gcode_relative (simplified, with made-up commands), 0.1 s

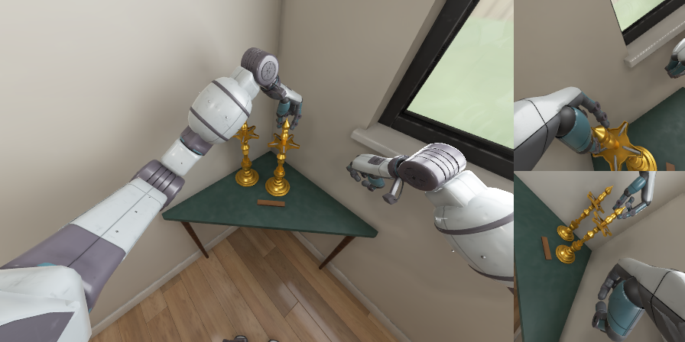R 573 -325 298, 20 -28 -94, 82 58 0, 0, tips 24 45 133, 27 71 136, 9 55 93. L 751 -45 402, 0 0 -100, -67 75 0, 3, tips 4 -40 154, 41 -72 155, 9 -55 87. Base. Head 6 48. Camera 135 8 804, 67 7 -74, 10 -100 0

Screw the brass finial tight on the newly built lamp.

T2 G91 G1 X0.0 Y0.0 Z0.0 A0.0 B0.0 C0.0 S5.8
T2 M100 (thumb) -0.5 1.4 0.1
T2 M100 (index) -1.1 -1.3 0.0
